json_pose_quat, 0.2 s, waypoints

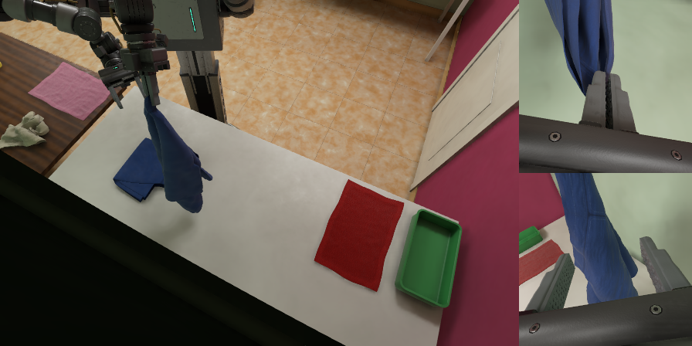R 531 -80 568, 85 46 -26, 47 -88 0, 70. L 664 54 714, 57 3 -82, 41 85 32, 3. Base. Camera 1158 307 1272, -45 2 -89, 2 100 1
{"right": {"position": [0.531, -0.080, 0.568], "rotation": [0.147, -0.770, -0.195, -0.590], "gripper": 0.070}, "left": {"position": [0.664, 0.054, 0.714], "rotation": [0.284, 0.253, 0.920, 0.097], "gripper": 0.003}, "base": [0.000, 0.000, 0.000]}

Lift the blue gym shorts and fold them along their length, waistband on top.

{"right": {"position": [0.531, -0.079, 0.568]}, "left": {"position": [0.661, 0.056, 0.712], "rotation": [0.267, 0.229, 0.933, 0.076], "gripper": 0.002}}
